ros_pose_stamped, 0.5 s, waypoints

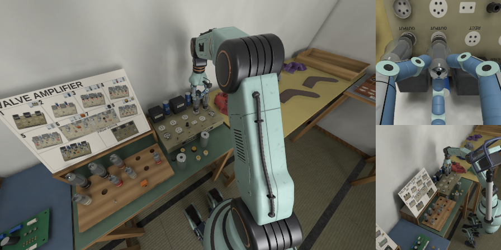R 521 -186 182, -1 0 -100, 48 88 0, 25, tips 0 -20 146, 18 11 146, -18 10 146. Base. Camera 44 170 629, 55 -34 -77, -52 -85 0
pose: {position: {x: 0.5211, y: -0.1857, z: 0.1820}, orientation: {x: -0.250, y: -0.968, z: 0.001, w: 0.003}}
gripper: {position: 0.0251}
thumb: {thumb_x: 0.0000, thumb_y: -0.0195, thumb_z: 0.1459}
index: {index_x: 0.0181, index_y: 0.0106, index_z: 0.1463}
middle: {middle_x: -0.0184, middle_y: 0.0105, middle_z: 0.1462}
base: {forward: 0.0000, left: 0.0000, turn_left: 0.000}

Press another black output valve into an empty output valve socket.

pose: {position: {x: 0.5200, y: -0.1852, z: 0.1698}, orientation: {x: -0.250, y: -0.968, z: 0.000, w: -0.003}}
gripper: {position: 0.0097}
thumb: {thumb_x: 0.0000, thumb_y: 0.0016, thumb_z: 0.1350}
index: {index_x: -0.0086, index_y: -0.0057, index_z: 0.1277}
middle: {middle_x: 0.0087, middle_y: -0.0054, middle_z: 0.1285}
base: {forward: -0.0001, left: 0.0002, turn_left: 0.000}
